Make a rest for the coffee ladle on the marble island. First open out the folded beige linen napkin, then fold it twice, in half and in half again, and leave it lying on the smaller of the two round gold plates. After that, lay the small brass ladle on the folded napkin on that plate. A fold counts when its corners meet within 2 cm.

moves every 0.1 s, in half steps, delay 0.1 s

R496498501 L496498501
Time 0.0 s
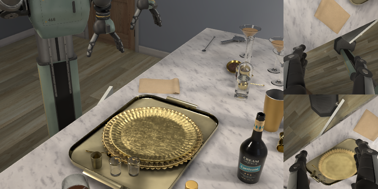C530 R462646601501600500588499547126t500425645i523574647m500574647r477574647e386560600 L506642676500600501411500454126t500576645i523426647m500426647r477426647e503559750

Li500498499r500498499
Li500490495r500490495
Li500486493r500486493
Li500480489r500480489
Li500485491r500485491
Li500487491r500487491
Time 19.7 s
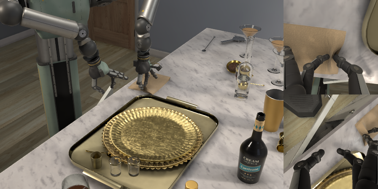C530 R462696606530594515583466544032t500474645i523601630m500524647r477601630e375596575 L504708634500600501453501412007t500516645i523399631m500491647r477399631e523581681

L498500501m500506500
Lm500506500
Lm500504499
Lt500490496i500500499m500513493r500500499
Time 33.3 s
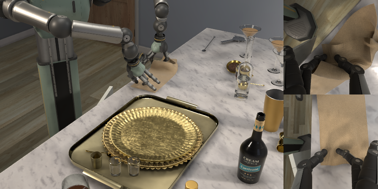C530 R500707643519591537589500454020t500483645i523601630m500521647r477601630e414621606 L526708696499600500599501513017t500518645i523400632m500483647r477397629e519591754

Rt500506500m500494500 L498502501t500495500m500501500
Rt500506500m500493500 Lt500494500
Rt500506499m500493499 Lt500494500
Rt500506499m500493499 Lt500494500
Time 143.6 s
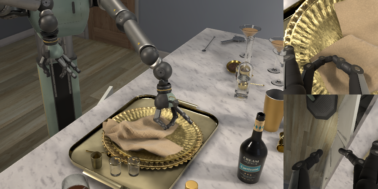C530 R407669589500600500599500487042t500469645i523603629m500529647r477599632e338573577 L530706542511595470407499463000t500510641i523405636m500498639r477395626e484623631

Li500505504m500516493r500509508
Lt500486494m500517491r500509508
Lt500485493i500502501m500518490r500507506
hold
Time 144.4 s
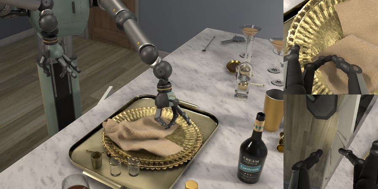C530 R407669590500600500599500487042t500469645i523603629m500529647r477599632e338573577 L531705542512595471407500462000t500511643i523417643m500496642r477400632e484623631

Li500499499r500509507
Lt500499499i500495497m500501499r500506505
Lt500490496m500515492
Lt500482491i500499499m500526484r500507506
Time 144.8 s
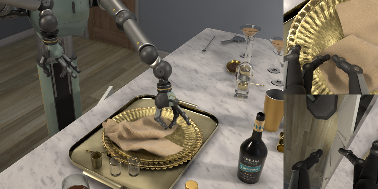C530 R407669590500600500599500487042t500469645i523603629m500529647r477599632e338573577 L531705542512595471407501462000t500511642i523414642m500495642r477400632e484623631

Lt500484492i500502501m500521487r500509507
Lt500491496i500507504m500512494
Lt500498499i500507504m500503499r500508507
Lt500505501i500507503m500493503r500508506
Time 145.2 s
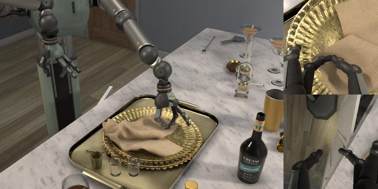C530 R407669590500600500599500487042t500469645i523603629m500529647r477599632e338573577 L531705542512595471407500462000t500509642i523419644m500496642r477399631e484623631

Lt500505502i500501500m500493503
Li500495497r500509507
Lt500495498i500491495m500508496r500506505
Lt500486493m500521488r500506505
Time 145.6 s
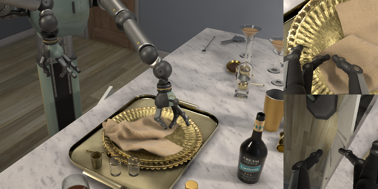C530 R407669590500600500599500487042t500469645i523603629m500529647r477599632e338573577 L531705542512595471407501462003t500512643i523418643m500492644r477401632e484623631

Lt500482491i500499500m500525485r500508506
Lt500488494i500507503m500516491r500510508
Lt500495498i500507504m500507497
Lt500502501i500507503m500498502r500511508
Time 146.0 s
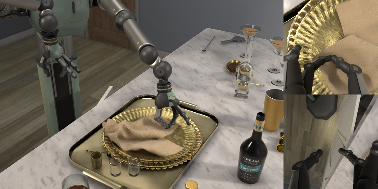C530 R407669590500600500599500487042t500469645i523603629m500529647r477599632e338573577 L531705542512595471407501462000t500509642i523420644m500496642r477401632e484623631

Lt500506502i500506503m500492504r500510507
Li500498499m500493503r500508506
Lt500503501i500492496r500506505
L492500503t500503501i500490495m500497501r500504503
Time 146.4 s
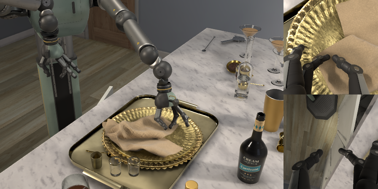C530 R407669589500600500599500487042t500469645i523603629m500529647r477599632e338573577 L531705542512595471407500463006t500514643i523421644m500490645r477399631e484623631

L494492505t500511502i500487492m500488502r500502502
L495480507t500523502i500487491m500476502
L497466505t500525501i500487491m500474501r500503502
L496464508497496502500i500491493r500496497
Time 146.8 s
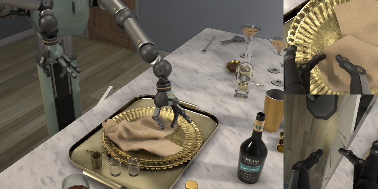C530 R407669589500600500599500487042t500469645i523603629m500529647r477599632e338573577 L530702541511595471407499463043t500531646i523405635m500470647r477402633e485619631

L493474513499484506500i500494496
L486480518500472510500i500495497
L478482520500458513500t500502500m500499500
L476478524500448516500i500499499
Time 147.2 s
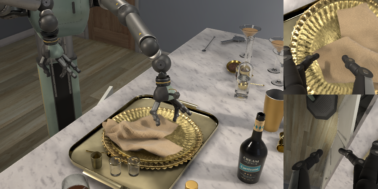C530 R407669589500600500599500487042t500469645i523603629m500529647r477599632e338573577 L528697543511595472417493445062t500540645i523398630m500461647r477398629e487615632

L473480527501442517500i500499499e493496495
L474482528504440518500e480500488
L468488528505442516500
L470486526504442515500e492492496
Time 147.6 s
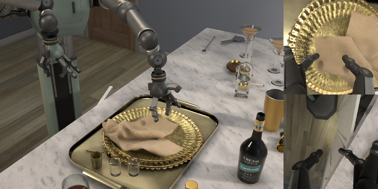C530 R407669589500600500599500487042t500469645i523603629m500529647r477599632e338573577 L523693547510597478450486415062t500541645i523399631m500461647r477398629e486613631

L470488526504442515500e497490500
L473490527505440516500e492488496
L473494527505442516500e485496491
L474498525506442513500e480502490
